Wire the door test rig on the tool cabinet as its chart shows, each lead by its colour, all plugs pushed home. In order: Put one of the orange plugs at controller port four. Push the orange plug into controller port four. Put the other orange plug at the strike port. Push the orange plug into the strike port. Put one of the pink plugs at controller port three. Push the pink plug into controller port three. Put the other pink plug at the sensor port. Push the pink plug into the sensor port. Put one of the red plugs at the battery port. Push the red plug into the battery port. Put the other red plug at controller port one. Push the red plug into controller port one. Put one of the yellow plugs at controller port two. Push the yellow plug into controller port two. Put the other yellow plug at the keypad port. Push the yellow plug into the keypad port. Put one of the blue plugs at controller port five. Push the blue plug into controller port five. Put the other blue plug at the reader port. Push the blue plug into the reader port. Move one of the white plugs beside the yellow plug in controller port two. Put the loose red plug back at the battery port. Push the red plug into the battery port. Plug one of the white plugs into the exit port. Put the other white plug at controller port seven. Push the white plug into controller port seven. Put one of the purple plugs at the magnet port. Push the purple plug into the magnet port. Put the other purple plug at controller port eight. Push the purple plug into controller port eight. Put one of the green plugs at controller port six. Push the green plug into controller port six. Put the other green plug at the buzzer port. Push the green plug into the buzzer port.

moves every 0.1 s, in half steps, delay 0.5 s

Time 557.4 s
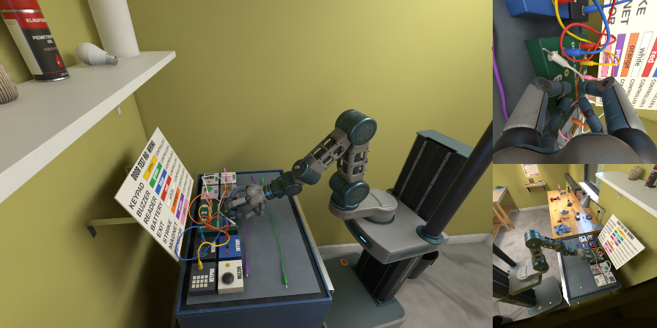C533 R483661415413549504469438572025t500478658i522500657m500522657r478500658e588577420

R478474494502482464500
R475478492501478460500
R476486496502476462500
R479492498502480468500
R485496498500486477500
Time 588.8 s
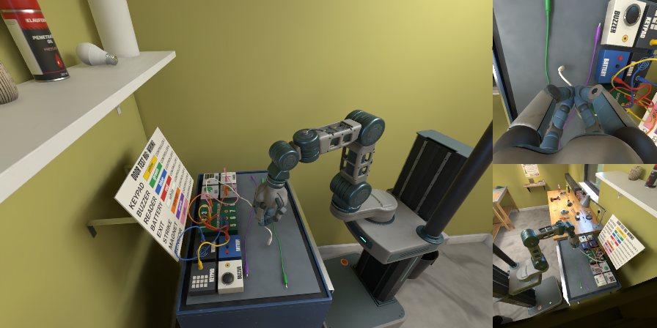C533 R514650388481598495419487557000t500492659i510500660m500510660r488500660e593576418

R497532519503502495500
R497532519503502495500
R499532517501500496500
R499528517501500496500
R499520513501500496500
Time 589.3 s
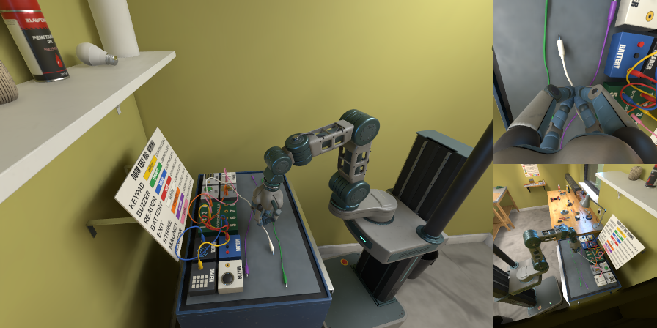C533 R513659395484599497418489557000t500492659i510500660m500510660r488500660e590577420

R498514509
hold
hold
hold
R500500500
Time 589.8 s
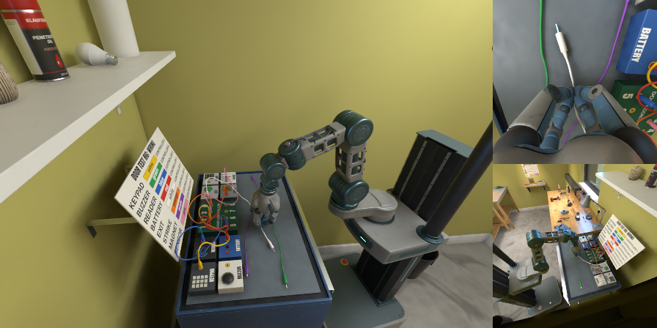C533 R513668400488599498418491557000t500492659i510500660m500510660r488500660e585578420

Rm500470480r529500481
Rt500512492i479500486m500479486r521500487
Rt500499497i496500494m500496494r505500494
Rt500489499i508500497m500508497r494500497
Rt500489499i509500498m500510498r492500498
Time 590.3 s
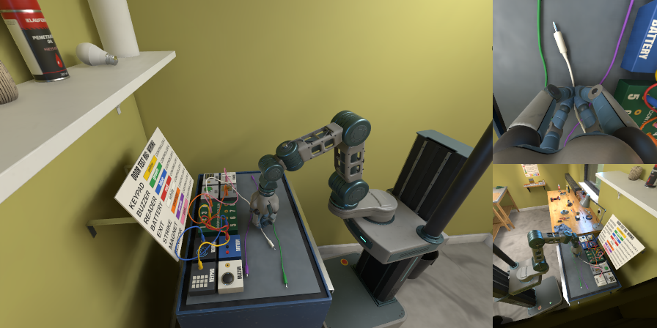C533 R513670401489599499418492557000t500492659i510500660m500510660r488500660e584578420

Rt500491500m500510499r493500499
Rt500497500m500508500r495500500
Rm500502500r499500500
hold
Rt500502499i496500499m500497499r503500499
Rt500505498i491500497m500492497r508500497
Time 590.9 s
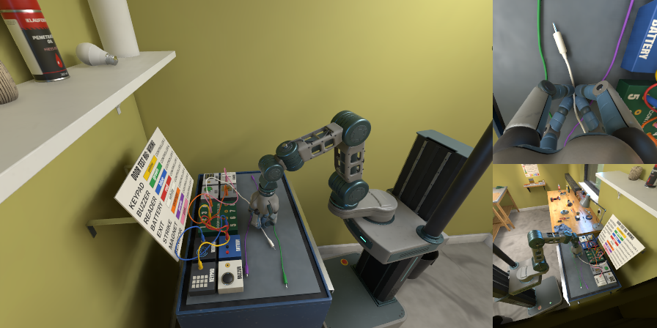C533 R513670401489599499418492557012t500484657i515500657m500515657r483500657e584578420

Rt500507497i488500495m500489495r511500495
Rm500491496r508500496
R500496500t500503499i496500498m500497499r503500499
R500490500t500501500i498500499m500499500r501500500
R500482500t500499501i499500500m500501501r499500501
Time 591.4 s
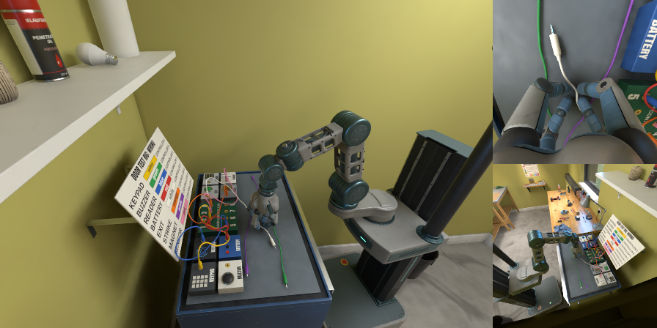C533 R513670401489599499418492557021t500481657i519500657m500520657r480500657e584578420

R502474499500502500500i501500500m500502501r499500501
R505468495499512498500r498500501
R511464487499526496500i501500500m500502501
R516468477496544495500t500499500m500502501r498500501
R525474470496560495500i500500501e514498490
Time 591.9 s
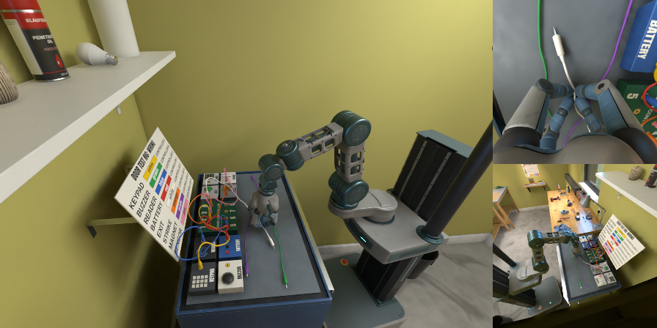C533 R513669401489599499418492557011t500485656i513500656m500515655r485500655e584578420

R528478467496568493500e515498486
R530484465496572493500t500499501i500500501m500501501r499500501e513498480
R529494463496574493500
R528504465496574495500i501500500
R528510467498570494500
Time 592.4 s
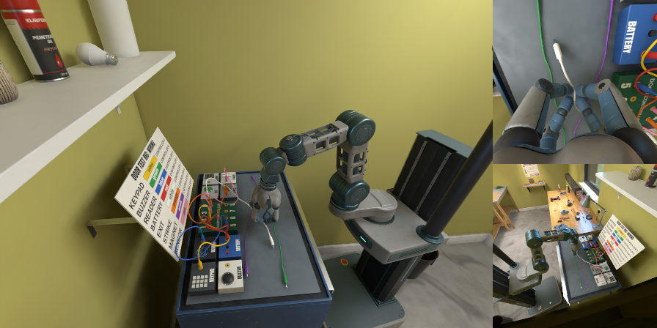C533 R515661399491600499430494571014t500483657i515500656m500517656r484500656e588577419

R527510470498564494500t500501500i500500499
R520508476499550496500
R512506484499534496500
R506504492501516498500i500500501
hold
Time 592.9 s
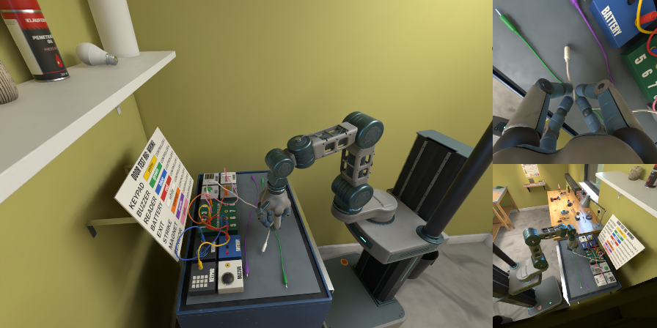C533 R523658390496600500488500599017t500482657i515500657m500518657r482500657e591577414

R502500499500500500500
Rm500499500
Ri499500500
Rr501500500
hold
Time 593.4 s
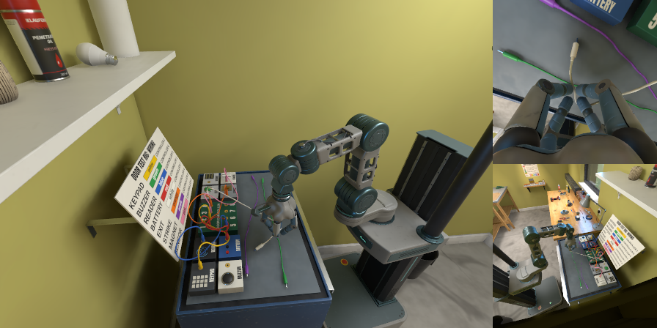C533 R527660385500600500528500596016t500483657i515500656m500518657r482500657e592577410

Rt500501500
hold
Rt500504498i494500497m500494497r506500497
Rt500510495i486500493m500485493r514500493
Rt500514492i479500487m500478488r521500488
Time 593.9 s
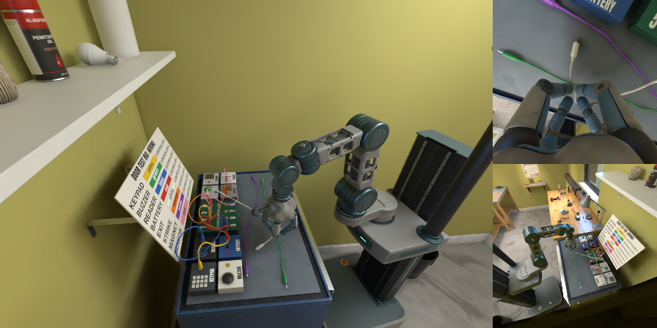C533 R527660385500600500527500596016t500483657i515500657m500518658r482500657e593577410

Rt500514492i478500487m500479488r520500488
Ri480500488
hold
hold
hold
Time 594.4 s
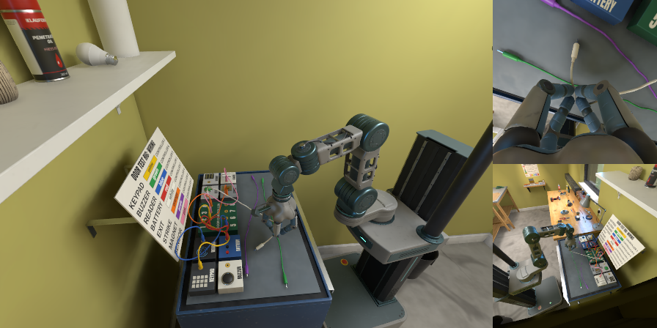C533 R527660385500600500527500596009t500486656i512500656m500514656r487500656e593577410

R501500502500498500500
R502500506501490502500
R501502510499476502500
R502504516499462504500
R502506522501454504500
R503508524501450504500
R503508526501450504500
R500508531501450504500
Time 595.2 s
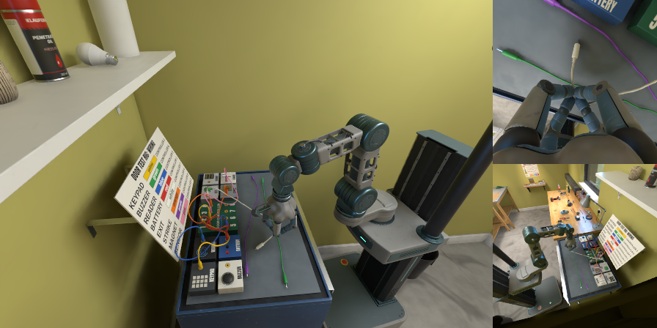C533 R527660385500600500525500597007t500487655i510500655m500513655r488500655e593577410

R498508536503454503500
R494510539502456501500
R491512542502460499500
R487512541502464499500
R480512539502468501500
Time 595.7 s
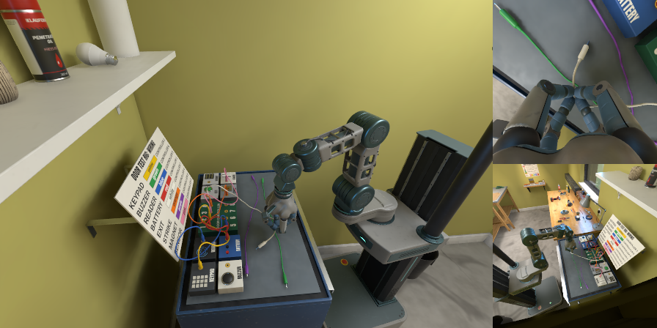C533 R528662390496600500484500599006t500487655i510500655m500513655r488500655e595576415

R474510534501470502500
R469510531501474502500
R469510531501478504500
R471510529501484502500i481500488
R475508528501488502500
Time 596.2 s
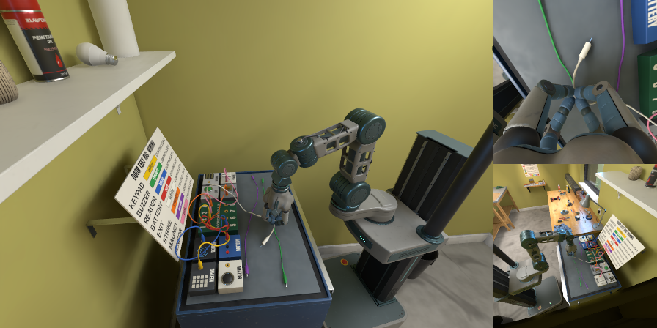C533 R526664401495600500447498585006t500487655i510500655m500513655r488500655e595576421

R474508526501492502500
R475508524502494501500
R479506521
R485504514500498500500
R492502508
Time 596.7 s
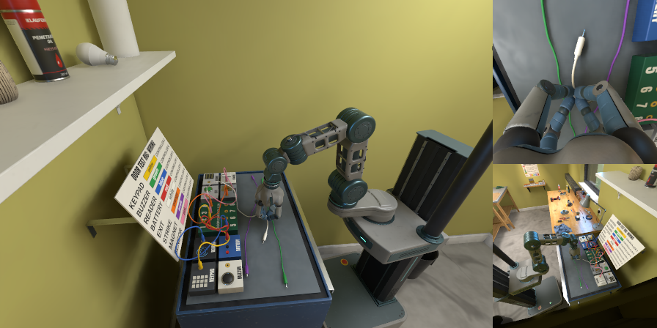C533 R518667409493600499429496571006t500487655i510500655m500513655r488500655e588577424

hold
hold
hold
hold
Rt500493500i504500500m500504500r496500500
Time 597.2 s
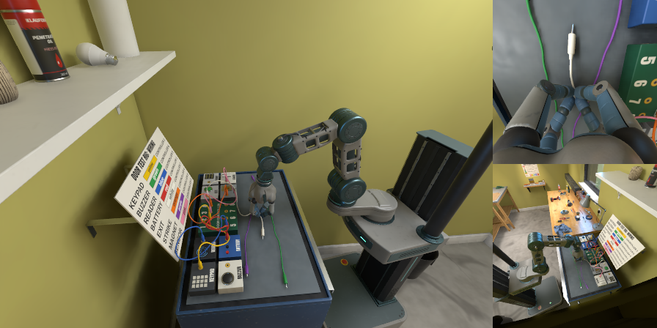C533 R512669415493600499426495567006t500487655i510500655m500513655r488500655e583578426

hold
Rt500492501
Rt500490502i504500500m500505500r495500500
Rt500489502i504500500m500505500r495500501
Rt500490502i504500500m500505501r494500501
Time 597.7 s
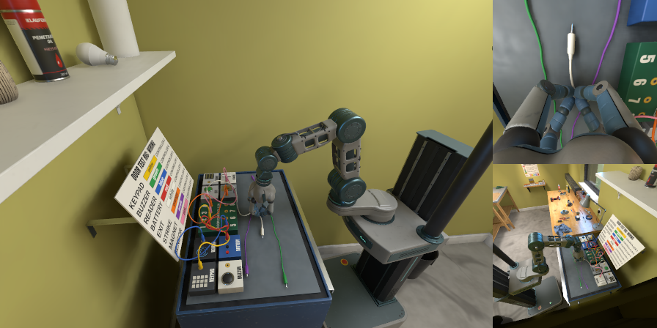C533 R512669415493600499426495567006t500487655i510500655m500513655r488500655e583578426

Ri505500501m500506502r493500502
Ri506500501m500507501r493500501
Ri506500501m500506501r493500501
Ri506500501m500506501r493500501
Ri507500501m500506501r494500501
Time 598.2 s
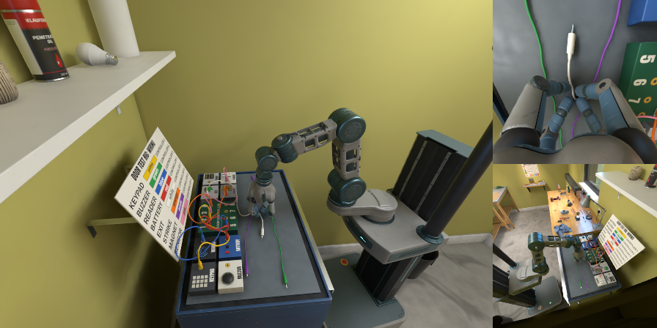C533 R512669415493600499426495567024t500475656i515500655m500518655r483500655e583578426

Ri507500502m500504501
Ri506500502
R500496500i504500501
R500492500
R500486500
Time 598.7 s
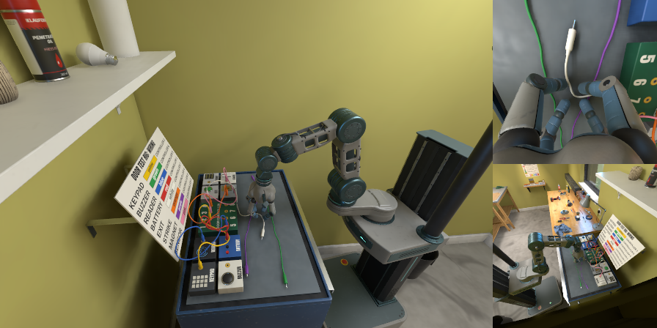C533 R512669415493600499426495567038t500469658i522500656m500526657r473500657e583578426

R500476500
R500464500
R500454500
R500458500
R500468500
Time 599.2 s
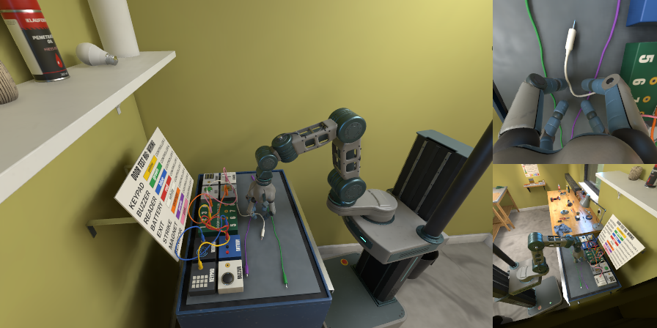C533 R512668415493600499426495567042t500469658i530500658m500530658r469500657e583578426

R498480501
hold
hold
R500500500
hold
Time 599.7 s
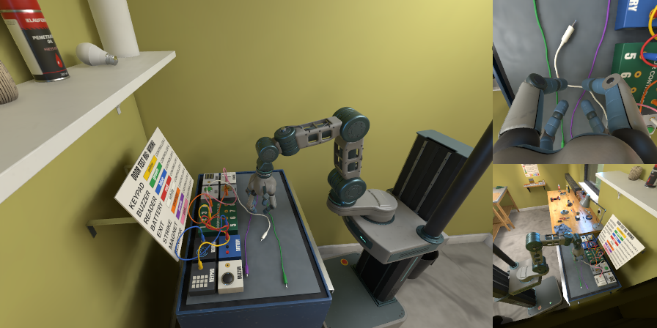C533 R512659415493600499426495567042t500469658i530500658m500530658r469500657e586577426

hold
R502490493497512505500t500511500i489500500m500490500r511500500
R506478486495526512500t500508497i489500496m500489496r510500497
R513462473489548520500t500504500i496500500m500496500r503500500
R519452464484566523500t500504500i496500500m500496500r504500500
R520456461479578521500t500502502m500499502r501500502e569498495
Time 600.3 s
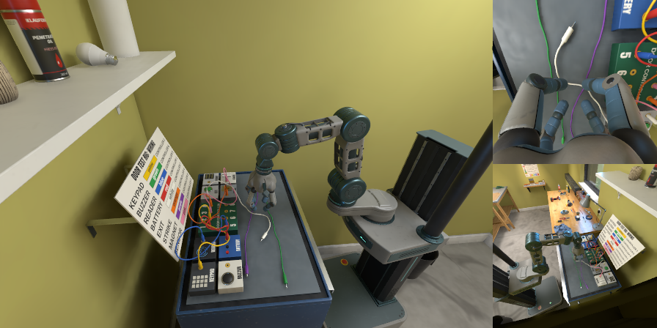C533 R512657415493600499426495567042t500469658i530500658m500530658r469500657e586577426

R516468460475582513500t500504500m500497501r503500501
R512488461474586503500t500506498i492500497m500492497r507500497
R513504463474588495500t500515493i479500489m500478489r521500489
R511512464474588491500t500499500i501500500m500501500r501500500
R511514466476588488500t500495502i506500503m500506503
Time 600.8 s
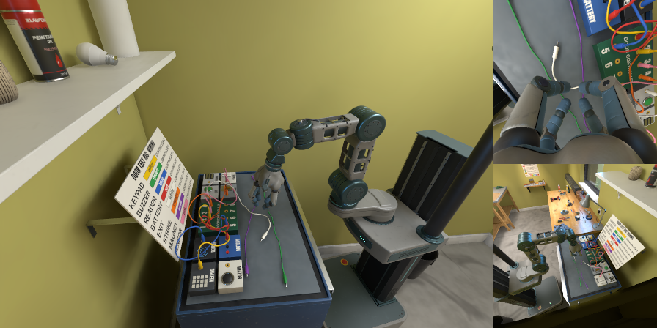C533 R514648409477597496459494591025t500478657i522500657m500522657r477500657e598576425

R511514464475590486500
R511514464478586488500
R507514473487564489500r498500501
R503512482495542489500
R503512487497530488500
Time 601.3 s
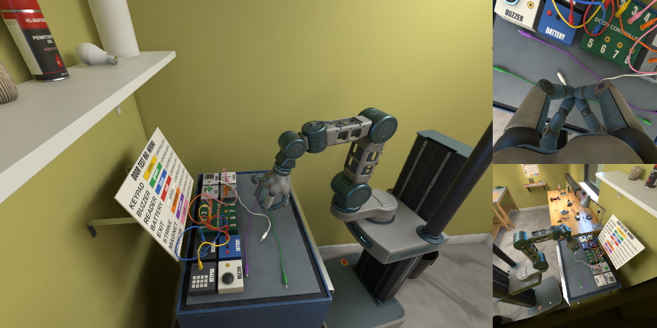C533 R518647399474596494537516592009t500485655i513500654m500513654r487500654e605576421

R503512487497526488500
R502512485497526488500e480502474
R502516485499526488500e484504442
R501522483502526485500e479510417
R503528481505526482500e471518411
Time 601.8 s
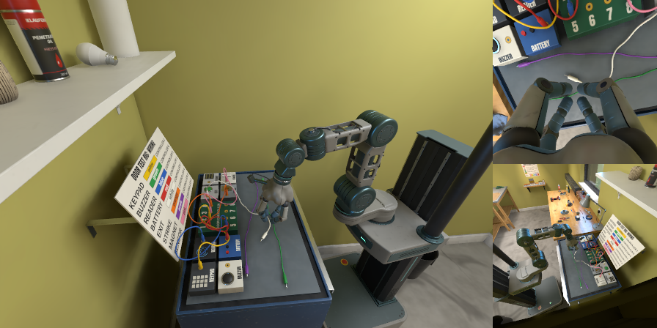C533 R520651392481598495583518553020t500480657i519500657m500519657r481500657e601576415

R503530487505520482500e472524429
R503524495503512489500e482520459
R502516499
hold
hold
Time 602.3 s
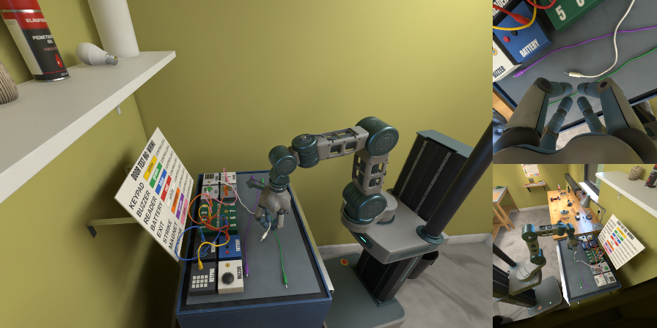C533 R521655388493600497595507531020t500480657i519500657m500519657r481500657e596577404

hold
hold
hold
R491510505500502500500t500497500i503500500m500503500r497500500
R482520509502504499500
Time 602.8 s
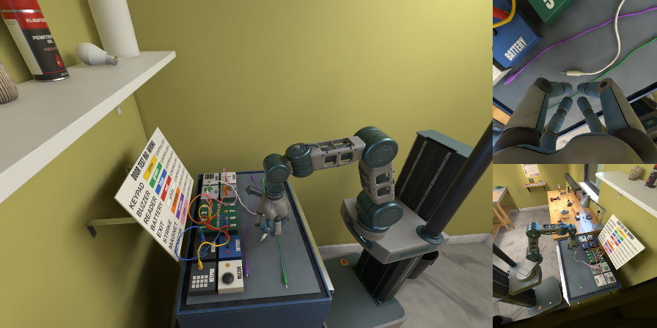C533 R522660387500600500597500523020t500480657i519500657m500519657r481500657e592581394

R475532513502506499500t500498500e472518495
R473540514500508500500e471522494
R480536510
R489528505
R497518503
R500512500
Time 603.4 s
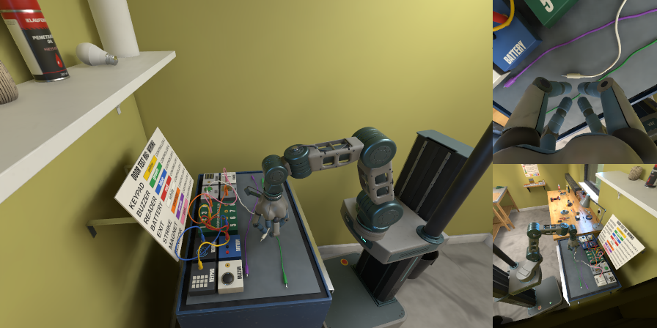C533 R520662387500600500598500522024t500478657i521500657m500521657r479500657e590581394

R500506500
hold
hold
hold
R502500499t500505500i495500500m500495500r505500500
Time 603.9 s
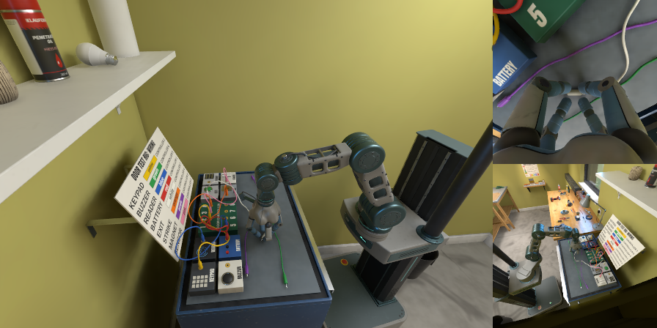C533 R516670390500600500598499518025t500478657i522500657m500522657r478500657e585585393

hold
R502500499t500505500m500495500
Rt500505500i495500500m500495500r505500500
Rt500505500i495500500m500495500r505500500
Rt500499500i495500500m500497500r502500500
Rt500505497i492500496m500491495r508500496
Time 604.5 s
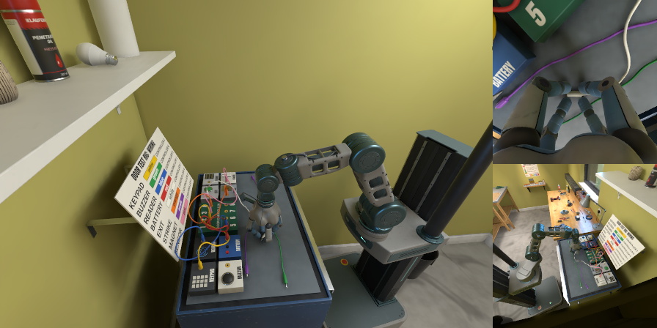C533 R516671389500600500598500519024t500479657i521500657m500521657r478500657e585585393

Rr508500495
Ri494500496r507500496
Rt500503499i495500497r505500497
Rt500504499i493500497m500493497r506500497
R500500500t500505498i492500496m500492496r508500496
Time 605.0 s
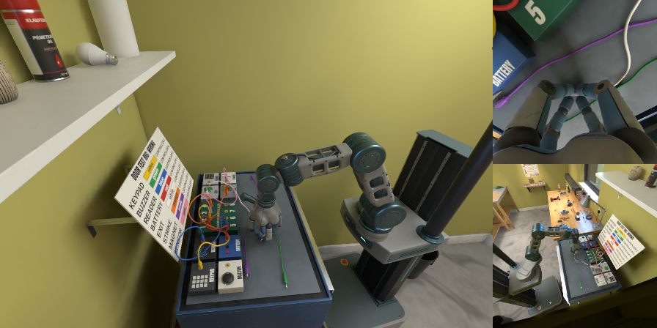C533 R516671389500600500598500519013t500484658i516500658m500516659r484500658e585585393

R500498500i491500495m500491495
R500496500t500506497i490500494m500490495r510500495
Rt500507496i489500494m500488494r511500494
R500496500i487500493m500487493r512500493
Rt500508495i486500492m500486492r513500492
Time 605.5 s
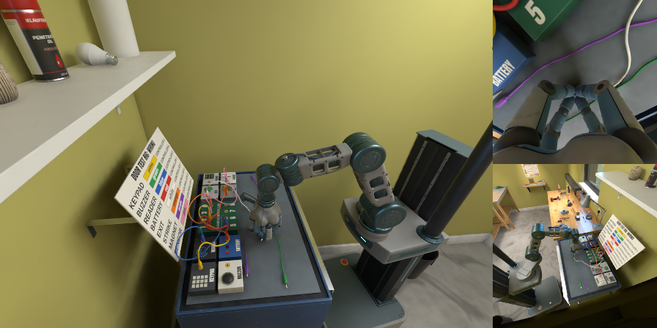C533 R516671389500600500598500519007t500487656i513500656m500513656r487500656e585585393

Rt500509495i485500492m500485492r515500492
Rt500510495i484500491m500484491r516500491
R500498500t500511494i483500490m500483490r517500490
R500492500i482500489m500482489r518500490
R498476501501498502500t500512493i481500488m500481488r519500489
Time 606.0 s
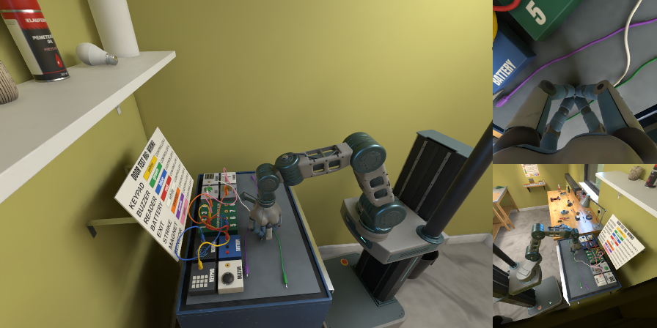C533 R516670389500600500598500519007t500487656i513500656m500513656r487500656e585585393

R499458502501494502500t500513493i480500487m500479487r520500488
R498446507500482506500t500514492i479500486r521500487
R494442514499462513500i477500486m500477486r522500486
R491446521503444518500t500515491i476500485m500476485r523500485
R489452526506432523500t500516491i475500484m500475484r524500484
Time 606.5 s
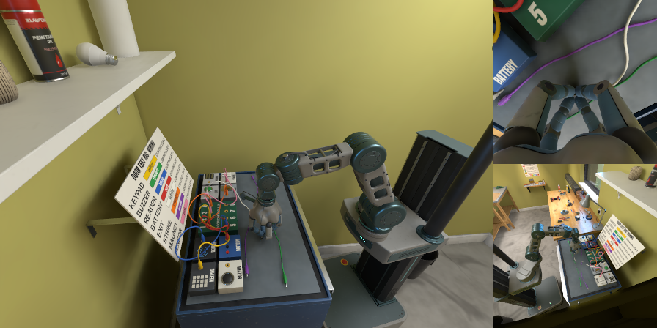C533 R516669389500600500598500519006t500487656i513500656m500513656r487500656e585585393

R487458527509428526500t500516490i474500483m500474483r525500483
R485464529514426527500t500517490i473500482m500473482r526500483
R482472532518426528500t500518489i472500481m500472481r527500482
R480478533525428528500i471500480m500471480r528500481
R478482533529430529500t500519488i471500479m500470479r529500480
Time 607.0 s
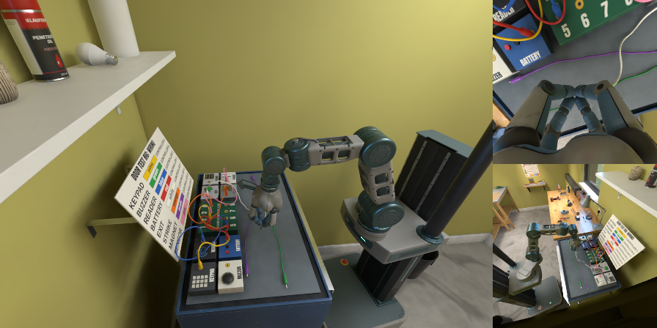C533 R514655393489599500587510549006t500487656i513500656m500513656r487500656e592581395

R478484533533432530500t500520488i470500478m500469478r530500479
R479486535535434530500t500521487i469500477m500469477r531500478
R478486533539436528500t500521486i468500476m500468476r532500477
R473490530539442528500t500522486i467500475m500467475r533500476
R470496527537452529500t500523485i466500474m500466474r534500475
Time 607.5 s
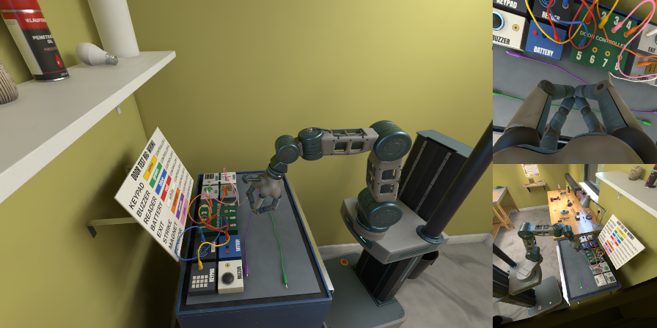C533 R508647401464593499533513593006t500487656i513500656m500513656r487500656e602577397

R463504523533464530500i465500473m500465473r534500474
R457514518530476531500t500524484i464500472m500464472r535500472
R454520515525482530500t500524483i464500471m500463471r536500471e479506498
R454520515523484531500t500525483i463500470m500463470r537500471
R454520513521486531500t500526482i462500469m500462468r538500469
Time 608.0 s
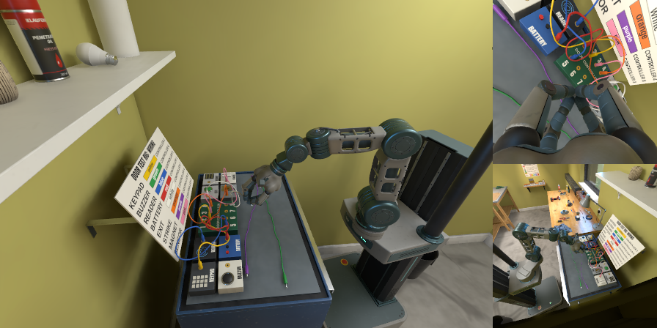C533 R501643409440580501477482596006t500487656i513500656m500513656r487500656e610576398

R454522513521488531500
R460520511520490526500
R473512506514494519500
R486506502507496510500
R494504502
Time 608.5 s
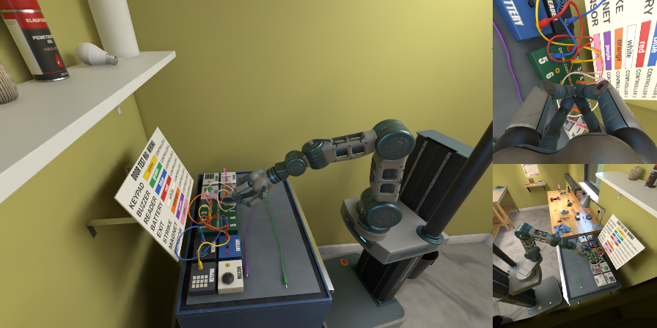C533 R489646413420559504468451581006t500487656i513500656m500513656r487500656e606577398

R499502502501500502500
hold
hold
hold
R501488498
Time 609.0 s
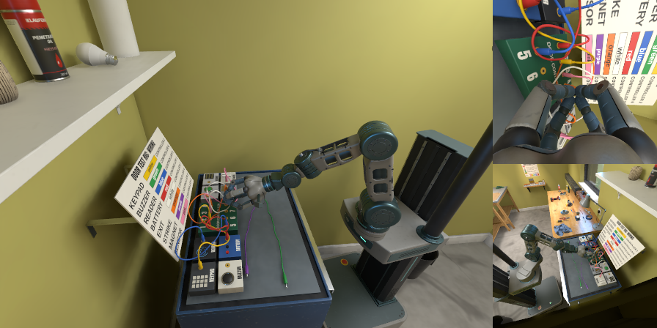C533 R481649415410544504472437572006t500487656i513500656m500513656r487500656e597579401

R503472497
R505448495
R504428493
R503418489
R501416487
R493416481
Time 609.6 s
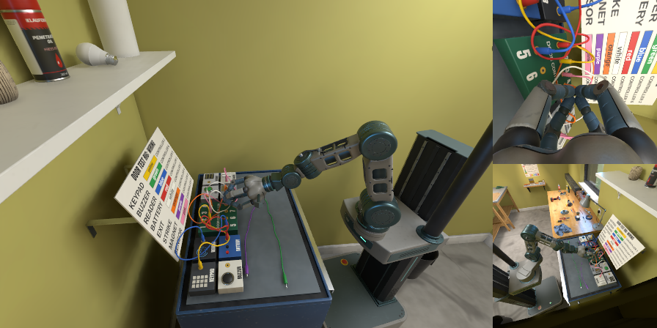C533 R481649415410544505473436572006t500487656i513500656m500513656r487500656e597579401

R485418475
R478422467
R475422463
R473424462
R471424462
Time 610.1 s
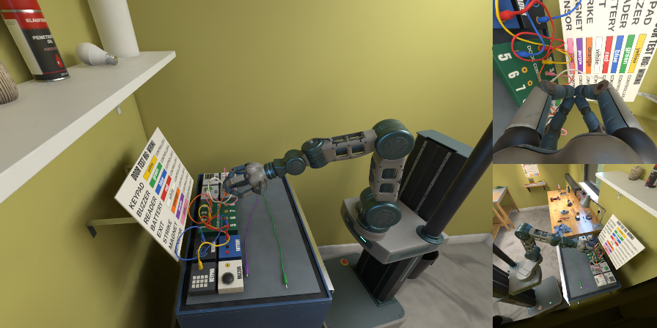C533 R482631413410544505473436572006t500487656i513500656m500513656r487500656e607577398

R469428463
R464434462
R452450462
R439466461
R431480463
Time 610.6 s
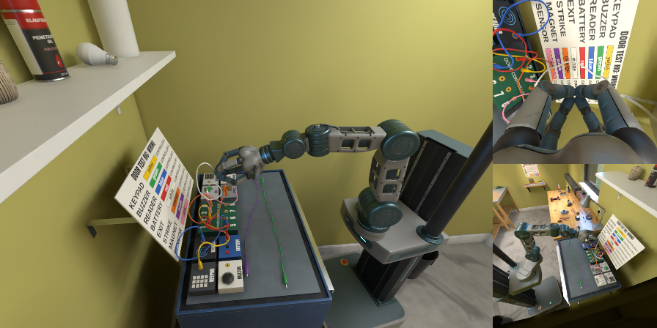C533 R477609405410544505473436572006t500487656i513500656m500513656r487500656e607577397

R433488467
R447492475
R464494483
R483494492
hold
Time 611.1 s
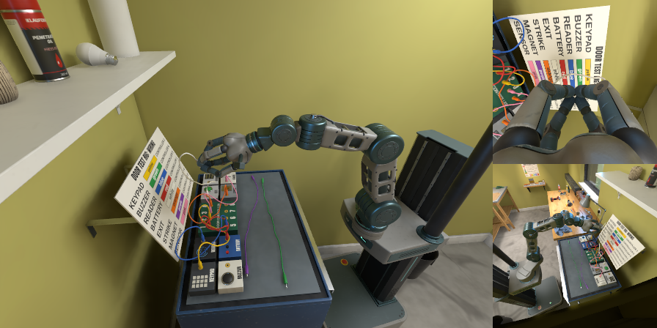C533 R465594394411544505472437572006t500487656i513500656m500513656r487500656e594579395

R500500500
hold
hold
R500510506
R501524512
